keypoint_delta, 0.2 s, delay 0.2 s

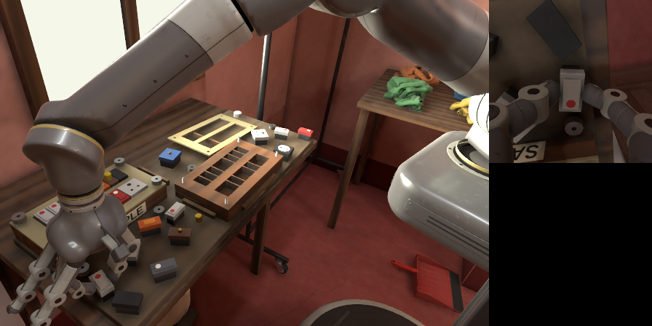R -218 508 360, -3 100 -2, -70 -3 -72, 19, tips 0 -22 176, 30 120 161, 0 21 177, -30 120 161. Camera 566, 4 57 82, 100 -7 0

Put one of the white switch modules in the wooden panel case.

R505477510489500488511501510t500518492i500489508m500472488r500489508
